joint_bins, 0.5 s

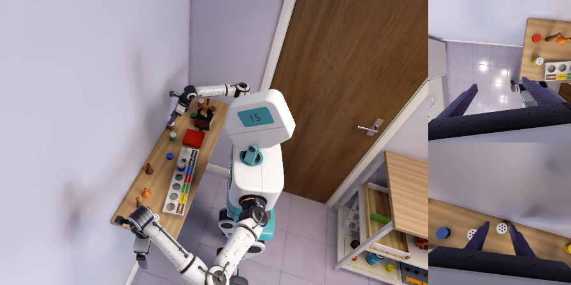R joints 85 83 -80 106 -101 73 29, 499 -457 105, 43 -3 -90, -8 -100 0, 58. L joints 116 62 -92 93 104 -111 33, 441 370 235, 0 0 -100, 0 -100 0, 128. Torso joints 386. Base. Camera 258 752 1335, -2 -65 -76, -99 -7 9

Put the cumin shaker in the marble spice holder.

123 130 126 123 127 118 122 115 128 128 128 128 128 128 128 255 128 128 128 128
